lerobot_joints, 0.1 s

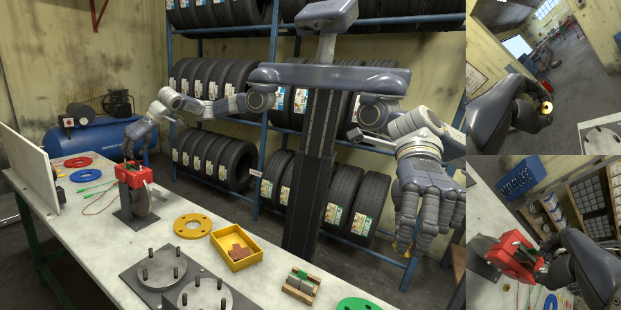R joints 87 73 -76 100 49 -73 6, 465 -510 1063, -3 -37 -93, 100 -9 0, 26, tips 15 26 125, 23 67 126, 6 67 125, -10 40 66, -21 40 59. L joints 61 76 -74 105 33 -65 50, 603 290 1153, 44 7 -90, -89 -12 -44, 19, tips 15 -30 124, 23 -64 125, 6 -63 125, -10 -43 56, -22 -42 51. Torso joints 645. Base. Camera 983 219 1379, -80 -49 -34, -53 84 5
{"right_j1.pos": 87.4, "right_j2.pos": 73.2, "right_j3.pos": -76.0, "right_j4.pos": 99.6, "right_j5.pos": 48.8, "right_j6.pos": -72.8, "right_j7.pos": 5.8, "right_grip.pos": 27, "right_thumb_x.pos": 14.8, "right_thumb_y.pos": 25.9, "right_thumb_z.pos": 124.6, "right_index_x.pos": 23.5, "right_index_y.pos": 67.1, "right_index_z.pos": 125.6, "right_middle_x.pos": 5.9, "right_middle_y.pos": 67.1, "right_middle_z.pos": 125.2, "right_ring_x.pos": -10.0, "right_ring_y.pos": 40.5, "right_ring_z.pos": 66.0, "right_little_x.pos": -21.1, "right_little_y.pos": 39.6, "right_little_z.pos": 58.9, "left_j1.pos": 61.3, "left_j2.pos": 76.1, "left_j3.pos": -73.7, "left_j4.pos": 104.8, "left_j5.pos": 33.0, "left_j6.pos": -65.0, "left_j7.pos": 50.2, "left_grip.pos": 19, "left_thumb_x.pos": 14.7, "left_thumb_y.pos": -29.8, "left_thumb_z.pos": 124.2, "left_index_x.pos": 23.5, "left_index_y.pos": -63.9, "left_index_z.pos": 125.2, "left_middle_x.pos": 5.9, "left_middle_y.pos": -62.9, "left_middle_z.pos": 124.9, "left_ring_x.pos": -10.0, "left_ring_y.pos": -42.9, "left_ring_z.pos": 56.0, "left_little_x.pos": -21.8, "left_little_y.pos": -41.8, "left_little_z.pos": 51.1, "t1.pos": 645.1, "forward.pos": 0.0, "left.pos": 0.0, "turn_left.pos": 0.0}

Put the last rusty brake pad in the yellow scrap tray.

{"right_j1.pos": 87.5, "right_j2.pos": 73.0, "right_j3.pos": -76.1, "right_j4.pos": 99.6, "right_j5.pos": 48.6, "right_j6.pos": -72.7, "right_j7.pos": 5.8, "right_grip.pos": 25, "right_thumb_x.pos": 14.8, "right_thumb_y.pos": 28.9, "right_thumb_z.pos": 124.6, "right_index_x.pos": 23.5, "right_index_y.pos": 64.2, "right_index_z.pos": 125.6, "right_middle_x.pos": 5.9, "right_middle_y.pos": 64.7, "right_middle_z.pos": 125.2, "right_ring_x.pos": -10.1, "right_ring_y.pos": 40.5, "right_ring_z.pos": 65.9, "right_little_x.pos": -21.2, "right_little_y.pos": 38.6, "right_little_z.pos": 59.8, "left_j1.pos": 61.3, "left_j2.pos": 76.1, "left_j3.pos": -73.7, "left_j4.pos": 104.7, "left_j5.pos": 33.0, "left_j6.pos": -65.0, "left_j7.pos": 50.2, "left_grip.pos": 4, "left_thumb_x.pos": 16.6, "left_thumb_y.pos": -43.9, "left_thumb_z.pos": 120.1, "left_index_x.pos": 22.2, "left_index_y.pos": -55.3, "left_index_z.pos": 122.6, "left_middle_x.pos": 6.2, "left_middle_y.pos": -57.5, "left_middle_z.pos": 122.6, "left_ring_x.pos": -10.1, "left_ring_y.pos": -43.1, "left_ring_z.pos": 55.8, "left_little_x.pos": -21.4, "left_little_y.pos": -41.8, "left_little_z.pos": 51.1, "t1.pos": 645.1, "forward.pos": 0.0, "left.pos": -0.1, "turn_left.pos": 0.0}
